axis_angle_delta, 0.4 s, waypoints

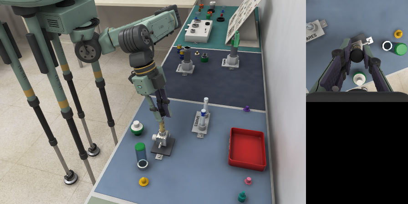R 672 -228 155, 32 -8 -95, -26 -97 0, 21. Camera 923 -732 654, -38 68 -62, 90 43 -7

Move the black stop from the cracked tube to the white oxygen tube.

position: 1.5 3.3 4.0; rotation: -0.70 0.69 0.17 0.5; gripper: 1.5
